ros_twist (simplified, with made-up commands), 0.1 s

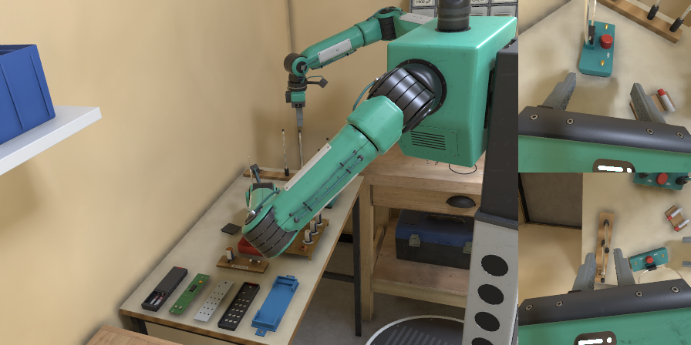R 623 -148 241, 1 0 -100, -53 85 -1, 26. L 609 119 55, 54 -62 -56, -75 -66 0, 79. Base. Camera -338 1208 887, 59 -67 -45, -78 -61 -11

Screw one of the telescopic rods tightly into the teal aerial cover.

right_twist: {linear: {x: 0.003, y: 0.016, z: -0.119}, angular: {x: 0.00, y: 0.00, z: 0.00}}
right_gripper: {position: 0.023}
left_twist: {linear: {x: 0.000, y: 0.000, z: 0.000}, angular: {x: 0.00, y: 0.00, z: 0.00}}
left_gripper: {position: 0.079}
cmd_vel: {linear: {x: 0.000, y: 0.000}, angular: {z: 0.00}}
